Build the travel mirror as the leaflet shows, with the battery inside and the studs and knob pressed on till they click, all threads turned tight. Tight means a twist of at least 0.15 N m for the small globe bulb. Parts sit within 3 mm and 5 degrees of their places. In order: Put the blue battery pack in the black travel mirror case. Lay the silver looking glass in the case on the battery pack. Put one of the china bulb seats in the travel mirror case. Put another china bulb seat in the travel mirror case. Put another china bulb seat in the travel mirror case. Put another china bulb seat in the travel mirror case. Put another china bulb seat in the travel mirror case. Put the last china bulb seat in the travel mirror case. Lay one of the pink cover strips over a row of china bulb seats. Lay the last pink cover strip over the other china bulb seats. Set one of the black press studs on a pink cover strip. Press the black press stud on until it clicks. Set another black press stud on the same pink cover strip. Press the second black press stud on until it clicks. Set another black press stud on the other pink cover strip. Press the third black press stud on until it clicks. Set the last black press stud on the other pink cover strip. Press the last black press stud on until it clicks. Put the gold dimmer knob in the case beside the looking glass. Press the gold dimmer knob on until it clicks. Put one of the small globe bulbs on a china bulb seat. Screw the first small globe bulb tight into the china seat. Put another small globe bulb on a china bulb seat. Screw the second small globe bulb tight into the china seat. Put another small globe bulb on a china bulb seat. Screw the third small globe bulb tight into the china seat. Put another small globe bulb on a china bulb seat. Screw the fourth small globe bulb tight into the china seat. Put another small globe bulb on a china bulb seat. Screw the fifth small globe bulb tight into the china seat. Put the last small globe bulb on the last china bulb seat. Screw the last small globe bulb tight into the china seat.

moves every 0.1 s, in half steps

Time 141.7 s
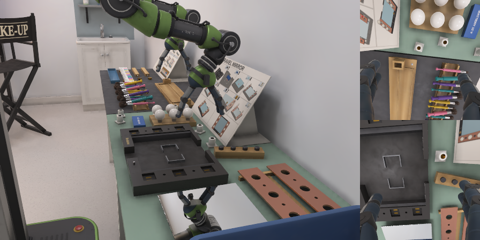C522 R520586485500600500596500530126t500425646i512574647m488574647e458500466 L496574597500600500405500470126t500575645i512426647m488426647e435488576

R497498499 L495496498
R513502504503500492500 L511500503503500492500
R538508512507500478500 L536508513507500478500
R540508513508500473500 L541510514510500468500
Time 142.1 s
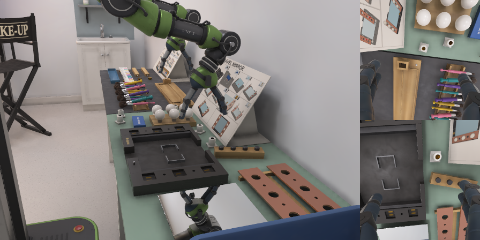C522 R524587486507600502595493530126t500425646i512574647m488574647e459499466 L500575598506600502405507470126t500575645i512426647m488426647e436487576

R522502507508500476500 L525508509511500465500
R497494499505500484500 L503502501512500467500
R484490495504500487500 L492496497512500467500
R479488495503500489500 L489496497512500467500
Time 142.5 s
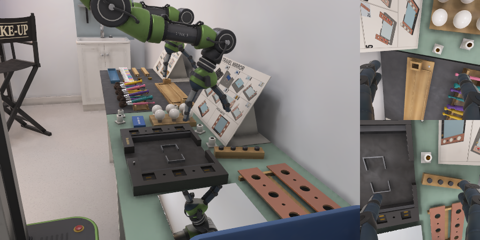C522 R525587486517598505594483529126t500425646i512574647m488574647e453506464 L502576599526596509408527471126t500575645i512426647m488426647e424501572

R478490493503500489500 L489498497510500468500
R470484491506500481500 L479496491510500468500
R457478486509500470500 L465494485511502465500
R439468482510500463500 L439488473513502464500
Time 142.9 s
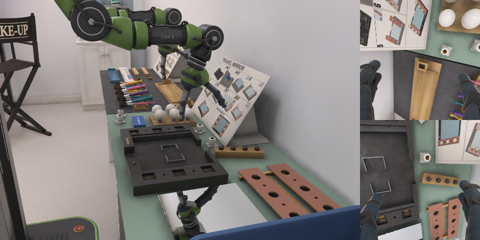C522 R520584485529595509591470528126t500425646i512574647m488574647e440514460 L499575597544589514415546474126t500575645i512426647m488426647e409513567

R424460476512500462500 L410480461511502465500
R420456476512500462500 L389478452508502469500
R423458477512500462500 L381482449505502475500
R433464481511500465500 L389490452504502482500
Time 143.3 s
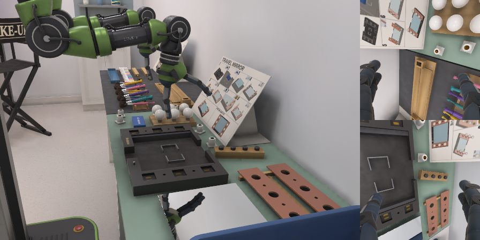C522 R507577481549586515582449525126t500425646i512574647m488574647e415525452 L481572590559579518424562478126t500575645i512426647m488426647e383525558

R443470482508500469500 L404496458
R454476486508500476500 L422500467502502495500
R462480488506500481500 L439500473
R473484492 L456500480499502498500
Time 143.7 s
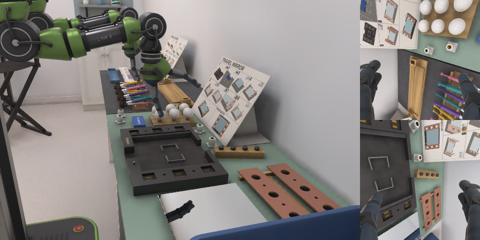C522 R500572479560577519574437523126t500425646i512574647m488574647e399527447 L468572584562576518426564479126t500575645i512426647m488426647e366527553

hold
R493496499501500497500
L497500499
hold
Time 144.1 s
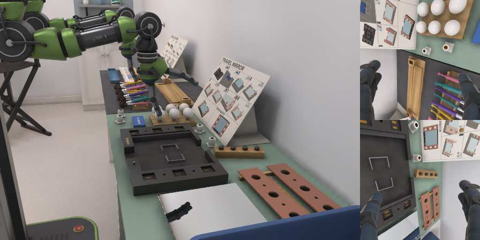C522 R499572479562576519573435523126t500425646i512574647m488574647e396527446 L466572583562576517426564479126t500575645i512426647m488426647e363527552

hold
hold
hold
R496496497 L495498498
R496496497
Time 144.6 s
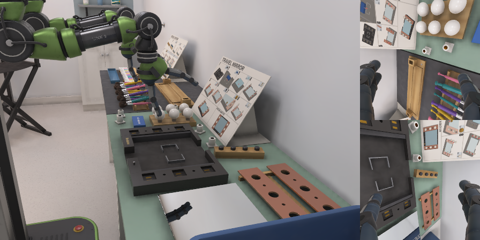C522 R499572479562576519573435523126t500425646i512574647m488574647e396527446 L466572583562576517426564479126t500575645i512426647m488426647e363527552

hold
hold
hold
B502499497
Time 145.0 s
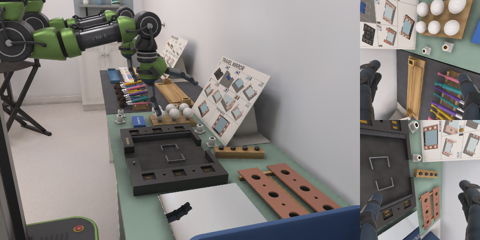C522 R499572479562576519573435523126t500425646i512574647m488574647e395527446 L466572583562576517426564479126t500575645i512426647m488426647e362527552

B507495488
B514490475
R503502496 B520485461
B527480449
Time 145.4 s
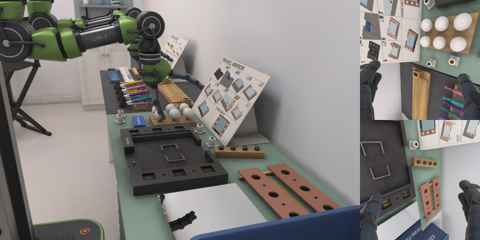C522 R504571464563576513574435516126t500425646i512574647m488574647e398527442 L480571571564576512425565485126t500575645i512426647m488426647e372527549

B532475439
B536472432
B538470427
B539469424
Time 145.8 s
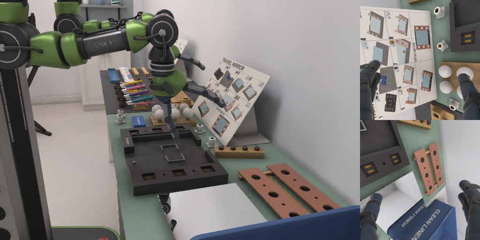C522 R514572427564576500576436501126t500425646i512574647m488574647e405527428 L513572537564577499423564501126t500575645i512426647m488426647e401527539

L495496498 B539469423
B538470426
B536472431
B532475439
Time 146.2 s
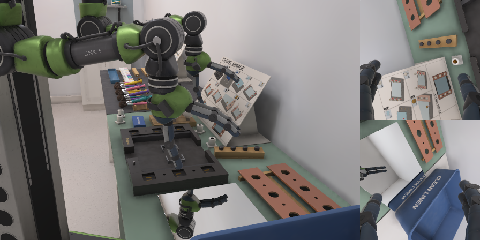C522 R515572388563576487575436484126t500425646i512574647m488574647e408527412 L537572495563577485425564517126t500575645i512426647m488426647e428527520

B527480449
B521485460
B514490472
B507495486
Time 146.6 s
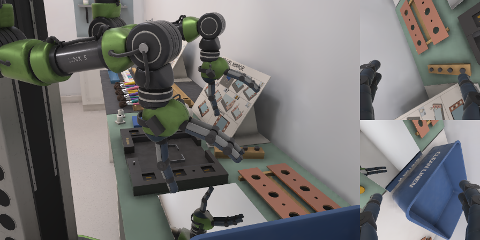C522 R512572368561576480573436476126t500425646i512574647m488574647e408527402 L546571472561577479428564525126t500575645i512426647m488426647e442527508

hold
hold
hold
hold
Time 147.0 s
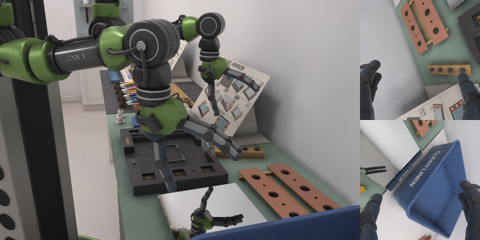C522 R512571369561576480573435476126t500425646i512574647m488574647e409527402 L545571473561576478428565525126t500575645i512426647m488426647e443527507

hold
hold
hold
hold
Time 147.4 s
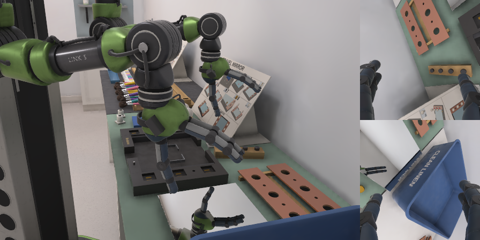C522 R512572368561576480573436476126t500425646i512574647m488574647e409527402 L546572472561577478428564525126t500575645i512426647m488426647e443527507

hold
hold
hold
hold
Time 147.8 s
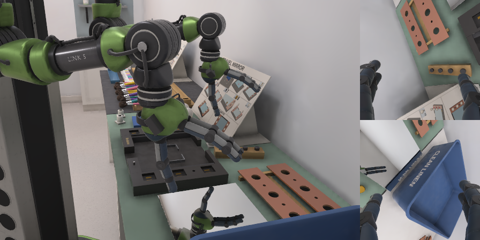C522 R512572369561576480573435476126t500425646i512574647m488574647e409527402 L546571473561576478428564525126t500575645i512426647m488426647e443527507

L480506517501500502500t500494500i500506500m500506500
L457514538505498504500t500488500i500512500m500512500
L431524563509496509500t500488500i500512500m500512500
L416530580511496512500t500489500i500511500m500511500
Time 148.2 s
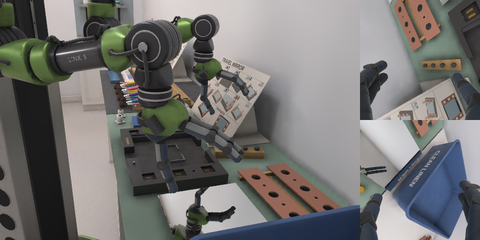C522 R512572369561576480573435476126t500425646i512574647m488574647e409527402 L538574480558579481426561526108t500563646i512438647m488438647e438527509

L408530600513492516500t500489500i500511500m500511500
L409530615513488520500t500489500i500511500m500511500
L419524630514482522500t500489500i500511500m500511500
L431518640514476522500t500489500i500511500m500511500
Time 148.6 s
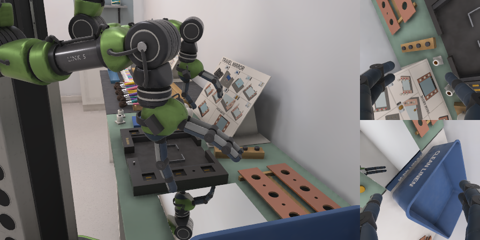C522 R512571369561576480573435476126t500425646i512574647m488574647e409527402 L525579497551585489419552525086t500552646i512449647m488449647e425525509

L446510648510470519500t500489500i500511500m500511500
L456504654509464518500t500489500i500511500m500511500
L454506653509462513500t500493499i500505499m500505499
L441514646509462513500t500498500i500502500m500502500
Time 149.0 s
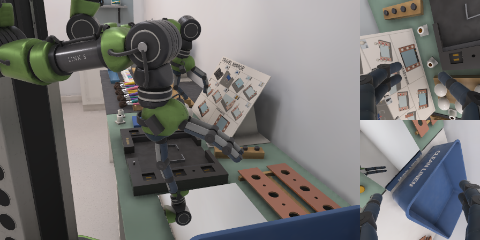C522 R512572369561576480573435476126t500425646i512574647m488574647e409527402 L515581525542591504410541510060t500539645i512461646m488461646e424525503

L416526628506462515500t500494499i500505499m500505499
L395538609501464520500t500485498i500512499m500512499
L376550583497468524500t500496500i500503500m500503500
L367558561494472528500t500504501i500498501m500498501
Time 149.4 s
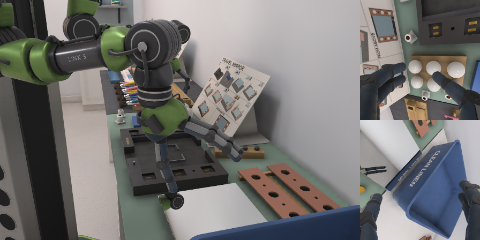C522 R512572369561576480573435476126t500425646i512574647m488574647e409527402 L498588543530595511405531491046t500531645i512468646m488468646e423524496

L362564543491478530500
L361566532487484532500
L367566527484488531500t500502500
L379564523484490526500
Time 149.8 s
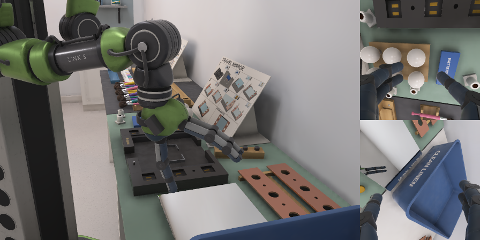C522 R512572369561576480573435476126t500425646i512574647m488574647e409527402 L477597548515599506403515481057t500537646i512464647m488464647e425524489

L397560518489492517500
L414554516
L436548511
L456542507
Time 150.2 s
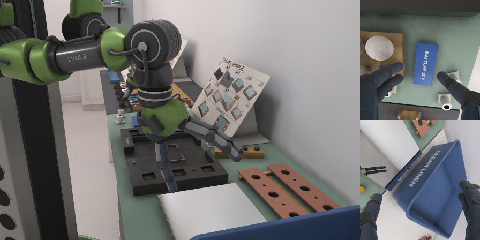C522 R512572369561576480573435476126t500425646i512574647m488574647e409527402 L460608551507600501403507477057t500538646i512464647m488464647e429524486

L475530504
hold
hold
hold
hold
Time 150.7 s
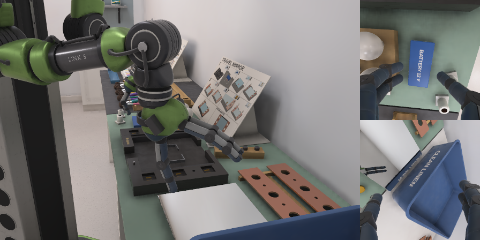C522 R512572369561576480573435476126t500425646i512574647m488574647e409527402 L458611551507600501403507477057t500538646i512464647m488464647e430524485

hold
hold
hold
L500500500
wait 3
L499516503
L501534506
L501548506500502500500
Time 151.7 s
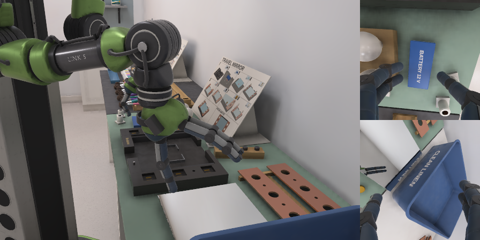C522 R512572369561576480573435476126t500425646i512574647m488574647e409527402 L459613551507600501403507477057t500538646i512464647m488464647e431524486

L501548506
L499542503
L499534503
L498520501
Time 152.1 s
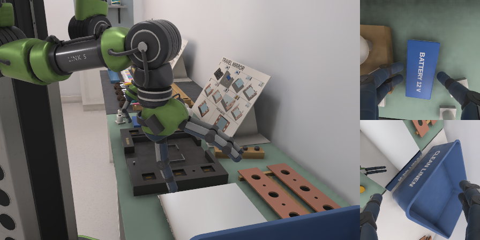C522 R512572369561576480573435476126t500425646i512574647m488574647e409527402 L459621552507600501403507478057t500538646i512464647m488464647e433525490

hold
hold
hold
Lt500496500i500505500m500505500
Lt500495500
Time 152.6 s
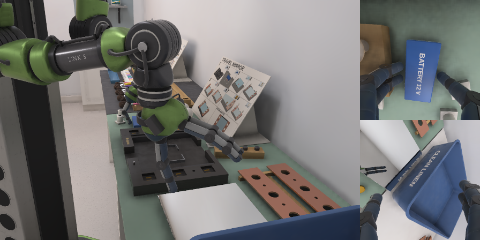C522 R512572369561576480573435476126t500425646i512574647m488574647e409527402 L459622552507600501403507478056t500537646i512464647m488464647e433525490

Lt500495500i500505500m500505500
Lt500494500i500506500m500506500
Lt500498500i500506500m500506500
Lt500496499i500503499m500503499
Lt500488497i500508498m500508498
Lt500480494i500513496m500513496
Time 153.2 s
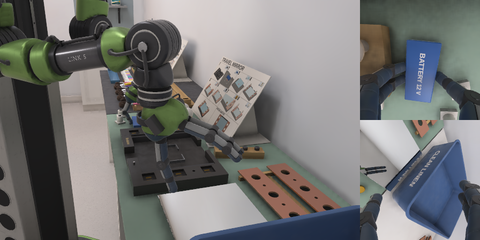C522 R512572369561576480573435476126t500425646i512574647m488574647e409527402 L459622552507600501403507478046t500532645i512470647m488470647e433525490

L498496501t500479494i500515496m500515496
L499472507t500479494i500516496m500516496
L499444516
L502416542
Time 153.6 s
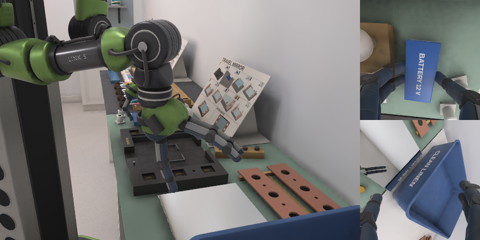C522 R512572369561576480573435476126t500425646i512574647m488574647e409527402 L459617554507600501403507478044t500531645i512470647m488470647e433525489

L509400556
L541398535502500499500
L574408491504506498500
L599430444504532498500
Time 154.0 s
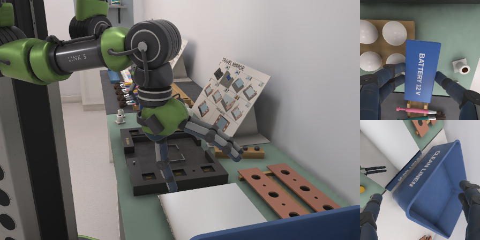C522 R512572369561576480573435476126t500425646i512574647m488574647e409527402 L465602559507600502403508479044t500531645i512470647m488470647e433525491

L605452416501562497500
L600470402500584500500
L593478402496596502500
L583484409496600502500
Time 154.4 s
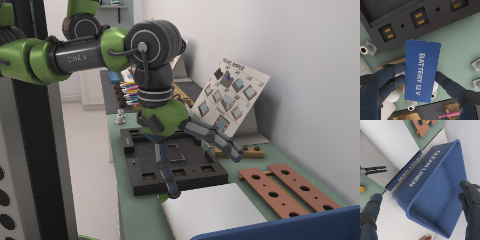C522 R512572369561576480573435476126t500425646i512574647m488574647e409527402 L484595542506600500404506527044t500531645i512470647m488470647e424524495

L578488416496600502500
L572490422497600499500
L568490424497600499500
L567490425497600499500
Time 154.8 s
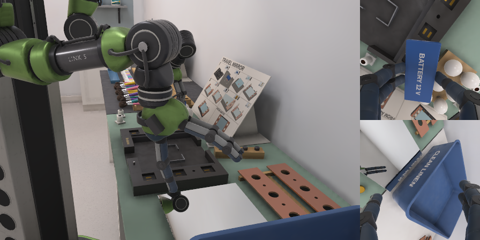C522 R512572369561576480573435476126t500425646i512574647m488574647e409527402 L497593529504600495435506576044t500531645i512470647m488470647e422524502

L565490425499600498500
L562492425499600498500
L557496423499600498500
L550500419500600500500
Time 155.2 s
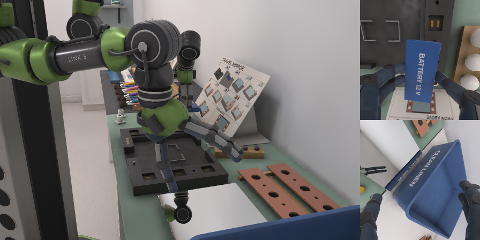C522 R512572369561576480573435476126t500425646i512574647m488574647e409527402 L508592516500600494488506599044t500531645i512470647m488470647e424525508

L546504415500600500500
L534512410499600498500
L520522408497600499500
L495536408497600499500
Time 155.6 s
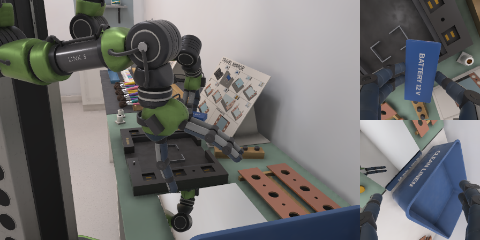C522 R512572369561576480573435476126t500425646i512574647m488574647e409527402 L513595500496600495545506589044t500531645i512470647m488470647e426525512

L471548414497600499500
L448558421497598499500
L432566430497594499500
L433568440497582499500
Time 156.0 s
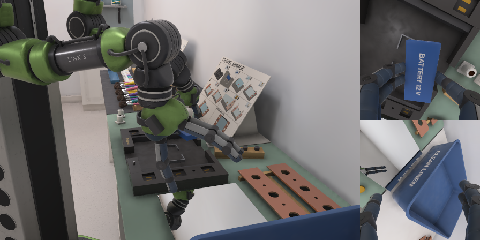C522 R512572369561576480573435476126t500425646i512574647m488574647e409527402 L505605487494600498586507551044t500531645i512470647m488470647e421524518

L438568451497566499500
L455560465497544499500
L470552477498526501500
L483534489
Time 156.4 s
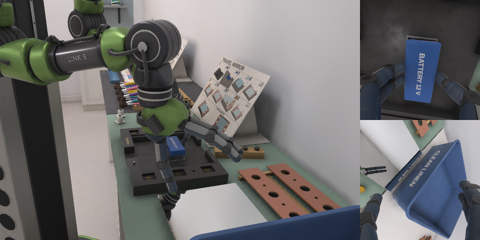C522 R512572369561576480573435476126t500425646i512574647m488574647e409527402 L498615481493600499596507527044t500531645i512470647m488470647e421523523

hold
hold
hold
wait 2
L498500501
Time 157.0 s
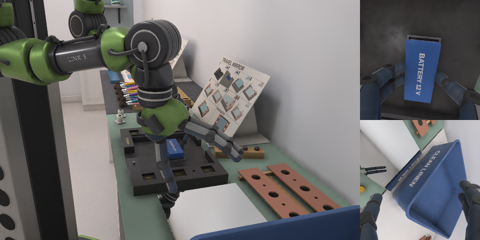C522 R512572369561576480573435476126t500425646i512574647m488574647e409527402 L498616481493600499596507527044t500531645i512470647m488470647e421523523

L500504500
L499506498
L499508498
L497510499
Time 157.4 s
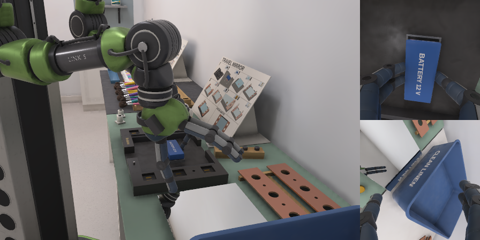C522 R512572369561576480573435476126t500425646i512574647m488574647e409527402 L498617480493600499596507527044t500531645i512470647m488470647e422523522

L496510502
L498510501
L498510501
L498510501
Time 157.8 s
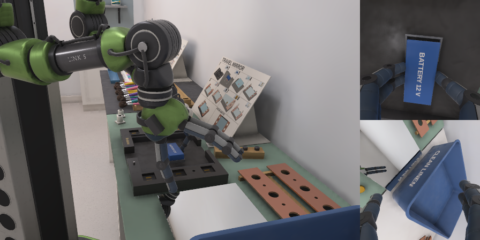C522 R512572369561576480573435476126t500425646i512574647m488574647e409527402 L498619480493600498596507527044t500531645i512470647m488470646e422523522

L498508501
L498498501
hold
hold
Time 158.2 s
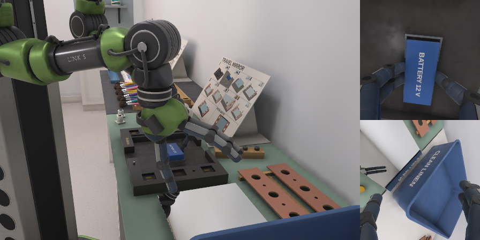C522 R512572369561576480573435476126t500425646i512574647m488574647e409527402 L498619480493600498596507527044t500531645i512470647m488470646e422523522

Lt500481495i500517495m500517496
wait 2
L496498502
L496498505
L495498507
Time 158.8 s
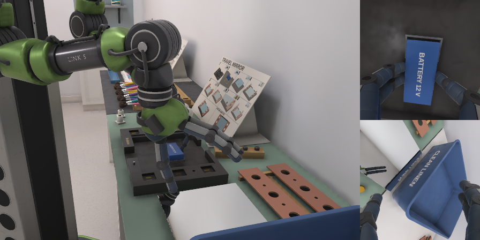C522 R512572369561576480573435476126t500425646i512574647m488574647e409527402 L498619481493600498596507527044t500531645i512470647m488470647e422523522

L495500507
hold
L498500501504498500500
L499502498510498502500
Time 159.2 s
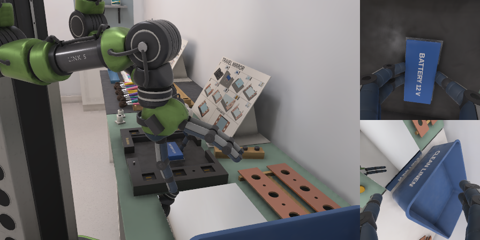C522 R512572369561576480573435476126t500425646i512574647m488574647e409527402 L497619481493600500596507527044t500531645i512470646m488470647e422523522

L501504497513498502500
L501504497513500502500
L499504498508500503500
L497504499
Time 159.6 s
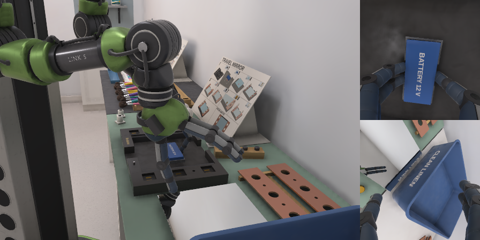C522 R512572369561576480573435476126t500425646i512574647m488574647e409527402 L497620481491599506596507528044t500531645i512470647m488470646e425524521

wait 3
L498502501t500486497i500512497m500512497
Lt500496499i500504499m500504499
Lt500501500i500499500m500499500
Lt500502500i500498500m500498500
Lt500503500i500497500m500497500
Lt500504500i500495500m500495500
